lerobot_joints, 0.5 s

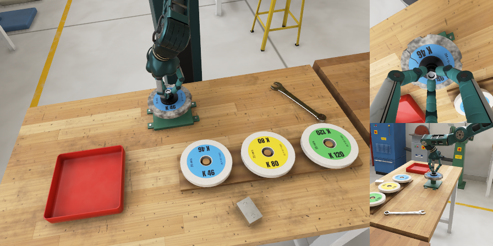R joints 22 53 30 -30 -111 -49, 525 -233 124, -1 0 -100, 92 40 -1, 19, tips 0 -18 153, 16 9 153, -15 8 153. Torso joints 842. Base. Camera 1131 -342 697, -62 15 -77, 34 94 -9
{"j1.pos": 21.7, "j2.pos": 53.3, "j3.pos": 29.9, "j4.pos": -29.7, "j5.pos": -111.3, "j6.pos": -49.2, "grip.pos": 13, "thumb_x.pos": 0.0, "thumb_y.pos": -18.4, "thumb_z.pos": 152.6, "index_x.pos": 15.9, "index_y.pos": 9.2, "index_z.pos": 152.8, "middle_x.pos": -14.6, "middle_y.pos": 8.4, "middle_z.pos": 152.7, "t1.pos": 842.0, "forward.pos": 0.0, "left.pos": 0.0, "turn_left.pos": 0.0}

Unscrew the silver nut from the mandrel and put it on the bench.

{"j1.pos": 19.6, "j2.pos": 42.1, "j3.pos": 52.9, "j4.pos": -39.7, "j5.pos": -105.2, "j6.pos": -79.6, "grip.pos": 1, "thumb_x.pos": 0.0, "thumb_y.pos": -11.7, "thumb_z.pos": 149.5, "index_x.pos": 6.4, "index_y.pos": 3.5, "index_z.pos": 147.6, "middle_x.pos": -4.6, "middle_y.pos": 2.9, "middle_z.pos": 147.8, "t1.pos": 841.9, "forward.pos": -0.1, "left.pos": 0.0, "turn_left.pos": 0.0}
